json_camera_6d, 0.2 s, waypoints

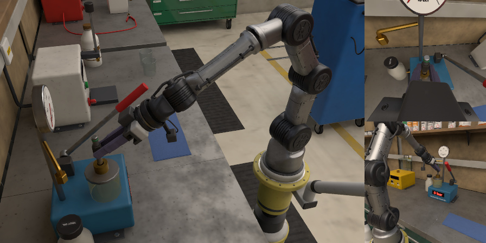R -193 66 791, -79 51 36, -4 -61 79, 21. Camera 781, 0 -79 -61
{"arm": {"position": [-0.193, 0.066, 0.791], "rotation": [-0.618, -0.607, -0.500, -0.037, -0.613, 0.789], "gripper": 0.021}}

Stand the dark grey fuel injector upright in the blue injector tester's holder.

{"arm": {"position": [-0.193, 0.076, 0.799], "rotation": [-0.618, -0.607, -0.500, -0.037, -0.612, 0.790], "gripper": 0.000}}
